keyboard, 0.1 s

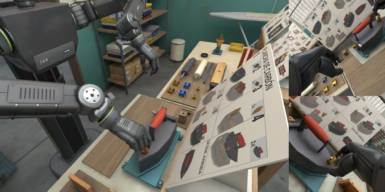R -29 405 286, 17 98 -6, 94 -18 -31, 26, tips 13 12 105, 14 66 106, 5 37 62, -8 34 56, -18 33 51. L 8 326 593, 0 100 1, -87 0 49, 16, tips 12 -25 105, 20 -53 105, 5 -54 106, -9 -34 56, -18 -33 50. Base. Camera 533, -2 61 79, 100 4 0

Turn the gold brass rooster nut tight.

R> a7 w4
